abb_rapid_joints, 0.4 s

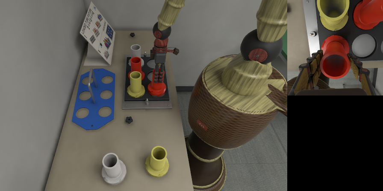R joints 66 6 47 110 0 17 -32, 189 -358 159, 0 0 -100, -57 -82 0, 64. Torso joints 414. Base. Camera 700 205 895, -38 -51 -77, -81 59 1
MoveAbsJ [66.2,5.7,46.9,110.0,0.2,17.1,-32.0], vmax, fine, tool0;
g_MoveTo 63.7;
Set_torso [414.1];
Set_base [0.0,0.0,0.0];

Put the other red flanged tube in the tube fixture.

MoveAbsJ [66.3,5.9,47.1,110.0,0.1,16.7,-32.0], vmax, fine, tool0;
g_MoveTo 55.5;
Set_base [0.0,-0.1,0.0];
